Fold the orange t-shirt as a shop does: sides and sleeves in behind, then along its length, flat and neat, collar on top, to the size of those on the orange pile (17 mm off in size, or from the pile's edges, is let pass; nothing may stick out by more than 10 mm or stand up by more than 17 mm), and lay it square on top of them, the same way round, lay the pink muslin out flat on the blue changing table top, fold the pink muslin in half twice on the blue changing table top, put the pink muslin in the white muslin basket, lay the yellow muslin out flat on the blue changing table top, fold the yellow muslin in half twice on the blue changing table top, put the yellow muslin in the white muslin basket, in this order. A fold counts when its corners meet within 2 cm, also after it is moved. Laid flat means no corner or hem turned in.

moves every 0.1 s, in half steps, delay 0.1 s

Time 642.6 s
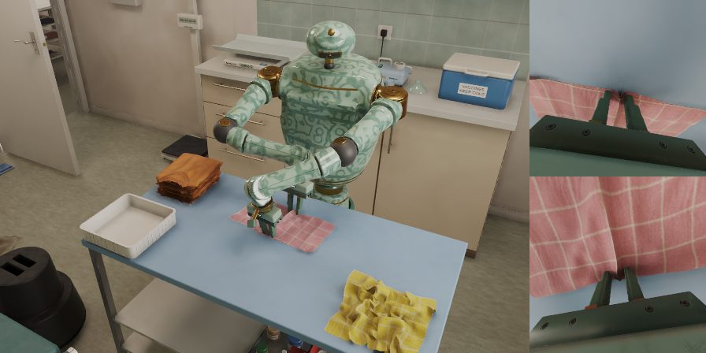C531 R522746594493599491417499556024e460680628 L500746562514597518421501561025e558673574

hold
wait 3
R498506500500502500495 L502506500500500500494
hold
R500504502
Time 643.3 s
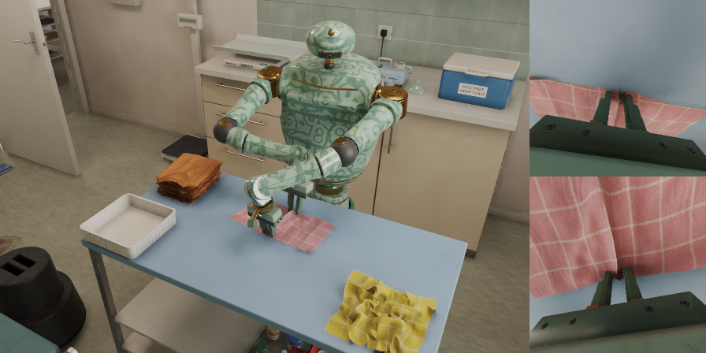C531 R522746594493599491418499557020e460680628 L500746562514597517421501561020e558673574

hold
R500506500500500500495 L500506500500500500495
hold
hold
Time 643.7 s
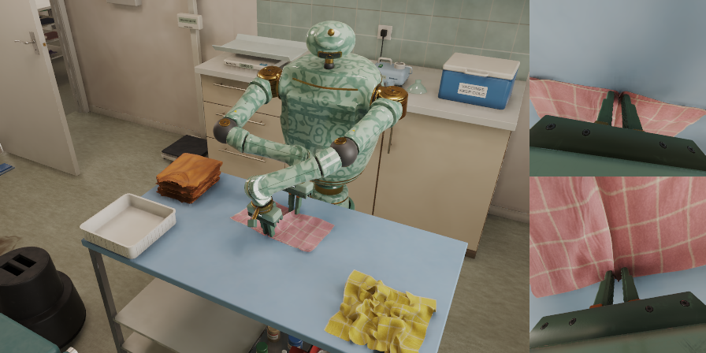C531 R522746594493599491418499557015e460680628 L500746562514598517421501561015e558673574

hold
R500506500500500500495 L502508500502500500495
hold
R500504500 L500506500
hold
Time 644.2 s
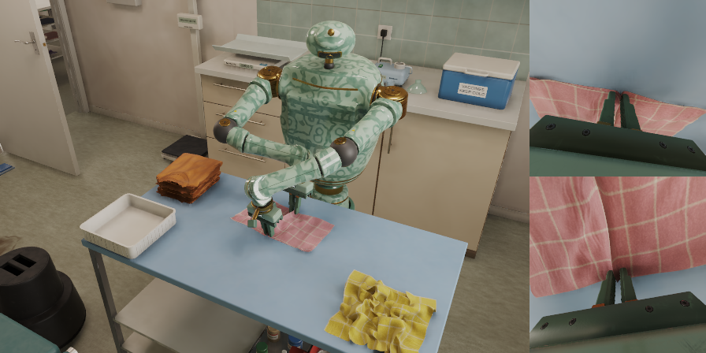C531 R522746594493599491418499557010e460679628 L500746562514597518421500561011e558673574

R500506500500500498497 L500506502500500500497
L502506502500500500497
R500506500500500500503 L502506500
hold
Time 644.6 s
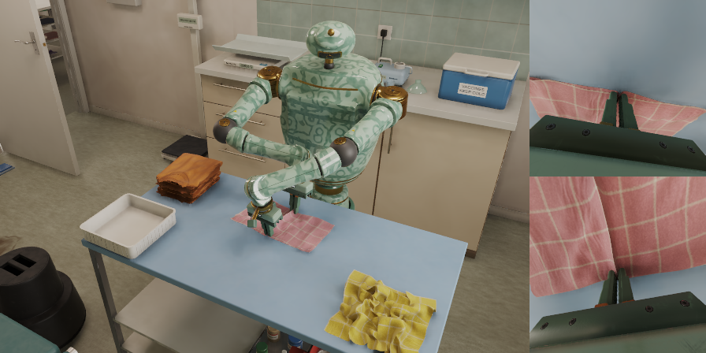C531 R522746594493599491418499557005e460680628 L499746562514597518421500561007e558673574

R500504500500500500495 L502506500500500500495
hold
R498506500
hold
